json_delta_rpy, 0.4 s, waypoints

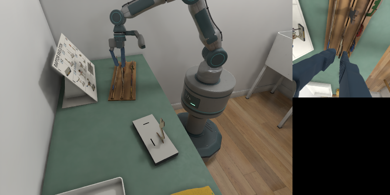R 561 -239 156, 17 27 -95, -84 54 0, 15. Camera 923 532 649, -43 -61 -66, -82 57 0

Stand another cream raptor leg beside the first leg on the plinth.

{"arm": {"position": {"x": 2.0, "y": -1.8, "z": -37.1}, "rotation": {"roll": -0.1, "pitch": -0.1, "yaw": 0.0}}}
